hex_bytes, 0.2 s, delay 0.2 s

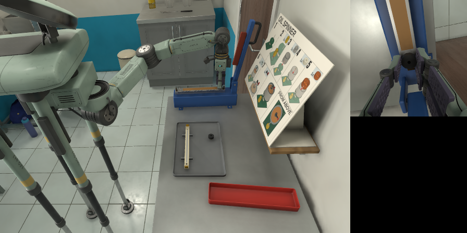R 182 657 1050, 0 100 0, 24 0 97, 24. Base. Camera 778, -5 63 77, 100 8 0

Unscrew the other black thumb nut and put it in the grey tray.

7FE7F57FF8017FE2A5D59800800800
